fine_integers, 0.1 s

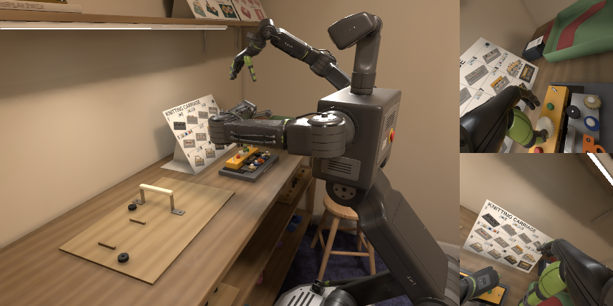R 563 -179 384, 0 0 -100, 100 0 0, 96, tips 15 -12 123, 21 106 124, 4 106 125, -13 107 122, -28 104 102. L 529 -128 88, 0 0 -100, -79 62 0, 48, tips 15 -15 125, 23 -79 126, 6 -78 125, -10 -41 63, -22 -41 57. Base. Camera -205 950 574, 56 -74 -37, -80 -59 -1
56271,-17936,38436,-22209,-22204,12,9600,1500,-1204,12307,2110,10565,12424,397,10634,12532,-1252,10669,12162,-2813,10437,10222,52927,-12765,8767,-13757,28210,-23,4843,1477,-1504,12456,2337,-7870,12557,642,-7824,12537,-1008,-4138,6339,-2214,-4070,5712,0,0,0

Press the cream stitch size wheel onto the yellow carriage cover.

56275,-17961,38428,-22206,-22199,7,9600,1492,-1200,12307,2112,10562,12425,393,10631,12533,-1256,10666,12164,-2816,10434,10224,54020,-13473,8532,-13751,28210,-46,4825,1489,-1467,12452,2333,-7877,12555,643,-7893,12537,-1008,-4138,6539,-2172,-3978,5810,0,0,3
